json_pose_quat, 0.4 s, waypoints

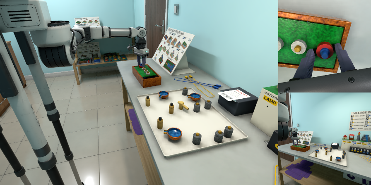R 716 359 869, 0 0 -100, -30 95 0, 42. Base. Camera 315 -689 1262, 29 83 -48, 93 -35 -4
{"arm": {"position": [0.716, 0.359, 0.869], "rotation": [0.000, 0.151, -0.989, 0.001], "gripper": 0.042}, "base": [0.000, 0.000, 0.000]}

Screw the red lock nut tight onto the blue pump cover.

{"arm": {"position": [0.715, 0.359, 0.869], "rotation": [0.000, 0.211, -0.978, 0.000], "gripper": 0.047}, "base": [-0.001, 0.000, 0.000]}
